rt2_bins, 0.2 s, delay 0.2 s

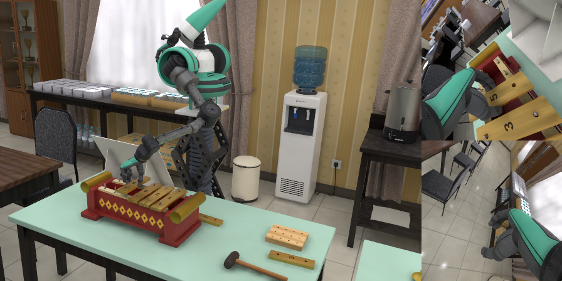R 449 -345 566, 1 0 -100, 98 -19 1, 54, tips 15 12 125, 24 81 125, 7 81 126, -10 40 66, -21 39 59. L 1 582 177, -1 1 -100, -100 0 1, 39, tips 14 -14 125, 24 -69 126, 6 -69 125, -10 -43 56, -22 -42 51. Base. Camera -951 1819 867, 41 -86 -30, -90 -44 4

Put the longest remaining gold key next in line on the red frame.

0 128 128 128 128 128 128 114 128 128 128 128 128 128 128 128 128 128 128 128 128 128 128 128 128 125 128 130 128 189 128 128 128 128 128 128 128 128 128 128 128 128 128 128 128 128 128 128
